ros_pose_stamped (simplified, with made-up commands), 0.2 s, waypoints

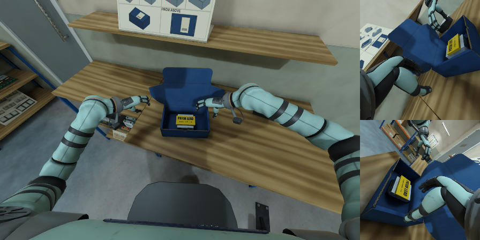R 481 -93 918, 14 17 -98, 33 92 20, 71, tips 12 -5 105, 18 80 105, 3 79 105. L 496 202 920, 39 -22 -90, -55 72 -42, 40, tips 12 -13 104, 18 -66 106, 3 -65 105. Base. Head 3 49. Camera 131 4 1364, 56 4 -83, 6 -100 -1
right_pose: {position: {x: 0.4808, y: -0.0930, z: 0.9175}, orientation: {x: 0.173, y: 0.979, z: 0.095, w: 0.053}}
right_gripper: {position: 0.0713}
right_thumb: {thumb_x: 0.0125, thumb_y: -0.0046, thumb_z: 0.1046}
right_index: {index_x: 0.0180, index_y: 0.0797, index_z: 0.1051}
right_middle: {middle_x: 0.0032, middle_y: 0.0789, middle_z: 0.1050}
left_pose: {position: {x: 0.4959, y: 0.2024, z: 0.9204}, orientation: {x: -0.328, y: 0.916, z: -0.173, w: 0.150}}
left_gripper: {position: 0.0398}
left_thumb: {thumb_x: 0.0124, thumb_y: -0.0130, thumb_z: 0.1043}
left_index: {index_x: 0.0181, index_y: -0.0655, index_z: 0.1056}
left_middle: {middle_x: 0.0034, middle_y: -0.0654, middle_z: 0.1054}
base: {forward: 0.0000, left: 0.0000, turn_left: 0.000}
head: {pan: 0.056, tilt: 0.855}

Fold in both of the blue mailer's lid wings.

right_pose: {position: {x: 0.4869, y: -0.1654, z: 0.9275}, orientation: {x: 0.351, y: 0.910, z: 0.188, w: 0.114}}
right_gripper: {position: 0.0416}
right_thumb: {thumb_x: 0.0125, thumb_y: 0.0109, thumb_z: 0.1045}
right_index: {index_x: 0.0180, index_y: 0.0647, index_z: 0.1051}
right_middle: {middle_x: 0.0032, middle_y: 0.0653, middle_z: 0.1051}
left_pose: {position: {x: 0.4992, y: 0.2228, z: 0.9273}, orientation: {x: -0.502, y: 0.803, z: -0.260, w: 0.188}}
left_gripper: {position: 0.0391}
left_thumb: {thumb_x: 0.0125, thumb_y: -0.0131, thumb_z: 0.1047}
left_index: {index_x: 0.0181, index_y: -0.0656, index_z: 0.1055}
left_middle: {middle_x: 0.0035, middle_y: -0.0654, middle_z: 0.1054}
base: {forward: 0.0004, left: -0.0008, turn_left: 0.000}
head: {pan: 0.063, tilt: 0.858}
